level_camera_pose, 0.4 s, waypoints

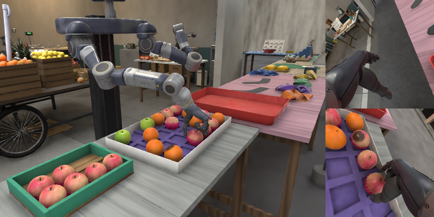R 132 399 877, -8 100 0, 99 8 14, 49, tips 15 3 124, 15 91 125, 6 43 74, -10 40 66, -22 39 60. L 155 189 1732, 0 100 -1, -32 -1 -95, 96, tips 15 12 123, 21 -106 124, 4 -106 125, -13 -107 122, -28 -104 102. Base. Camera 1257, 0 31 95, 100 1 0
R533600469492600500599508514049t500500500i500500500m500500500r500500500l500500500 L539547683500600499468499405096t500500500i500500500m500500500r500500500l500500500 B500500500

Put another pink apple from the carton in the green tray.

R533602469492600501599508514027t500512500i500486500
